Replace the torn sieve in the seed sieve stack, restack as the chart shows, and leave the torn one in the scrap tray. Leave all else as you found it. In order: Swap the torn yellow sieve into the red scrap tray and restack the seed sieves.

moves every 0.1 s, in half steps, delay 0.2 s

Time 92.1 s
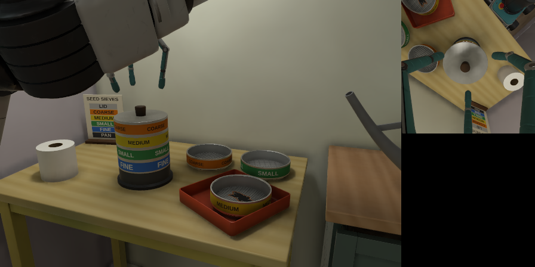C517 R466530448500600500401500514109t500439699i553531700m448530700e536465394

hold
hold
hold
hold
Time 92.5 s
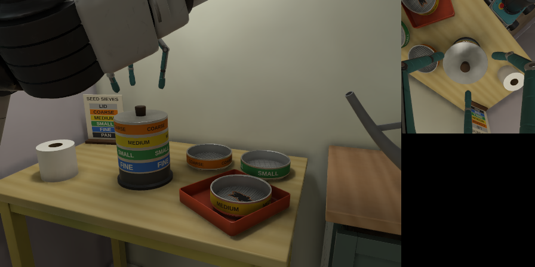C517 R466530448500600500401500514109t500439699i553531700m448530700e536465394

done
